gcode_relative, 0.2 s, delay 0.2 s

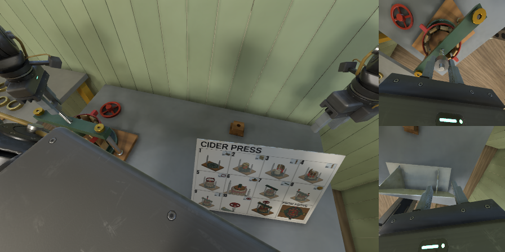R 520 -182 313, 0 -1 -100, 63 -78 0, 46. L 214 576 298, 0 0 -100, -73 -68 0, 31. Base. Camera 114 33 682, 50 27 -82, 47 -88 0

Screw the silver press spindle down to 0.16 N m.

T2 G91 G1 X-0.2 Y-0.3 Z-0.4 A0.0 B0.0 C-23.1 S0.2
